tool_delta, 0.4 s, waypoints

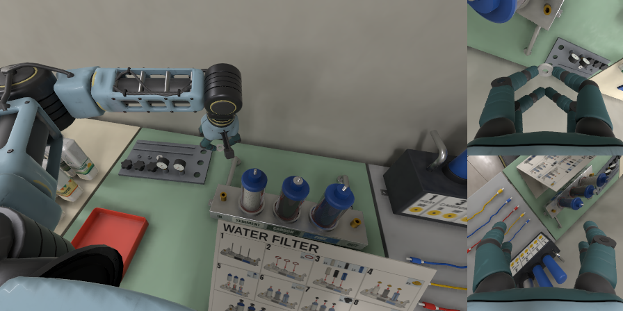R 530 254 31, -37 88 30, -59 -48 65, 112, tips 19 -66 131, 19 66 131, -19 66 131, -19 -66 131. L -41 419 407, -10 93 36, -96 0 -26, 17, tips 18 17 130, 19 -16 131, -19 -6 127, -19 6 127. Base. Head 25 50. Camera 1508, 0 76 64, 100 0 0

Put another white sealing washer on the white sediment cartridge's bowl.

R499499500t500500500i500500500m500500500r500500500 L562428474499500496485t500492498i500515494m500502499r500498499 B500500500 E499500
